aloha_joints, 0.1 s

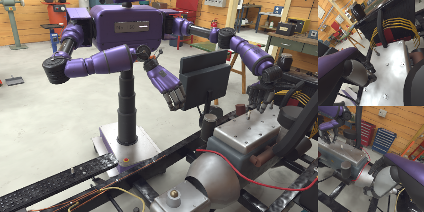R joints 77 29 -76 113 50 -70 74, 713 34 1019, -6 31 -95, 96 27 3, 66, tips 26 36 218, 37 128 220, 7 128 219, -22 129 212, -48 132 191. L joints 92 28 -111 39 85 -107 144, 864 648 912, 0 0 -100, 71 -71 0, 9, tips 26 -64 217, 37 -98 219, 7 -101 220, -22 -94 213, -48 -98 191. Torso joints 494. Camera 1799 -674 1677, -77 43 -47, 46 88 5
[1.606, 0.492, -1.939, 0.684, 1.486, -1.861, 2.508, 0.05, 0.026, -0.064, 0.217, 0.037, -0.098, 0.219, 0.007, -0.101, 0.220, -0.022, -0.094, 0.213, -0.048, -0.098, 0.191, 1.340, 0.509, -1.335, 1.970, 0.865, -1.217, 1.285, 0.39, 0.026, 0.036, 0.218, 0.037, 0.128, 0.220, 0.007, 0.128, 0.219, -0.022, 0.129, 0.212, -0.048, 0.132, 0.191, 0.494]

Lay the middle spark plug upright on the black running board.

[1.632, 0.501, -1.927, 0.697, 1.480, -1.891, 2.501, 0.00, 0.024, -0.073, 0.214, 0.036, -0.094, 0.217, 0.007, -0.093, 0.216, -0.022, -0.094, 0.213, -0.048, -0.098, 0.191, 1.340, 0.508, -1.335, 1.970, 0.864, -1.218, 1.285, 0.39, 0.026, 0.035, 0.218, 0.036, 0.127, 0.220, 0.007, 0.128, 0.220, -0.022, 0.129, 0.212, -0.048, 0.132, 0.191, 0.494]
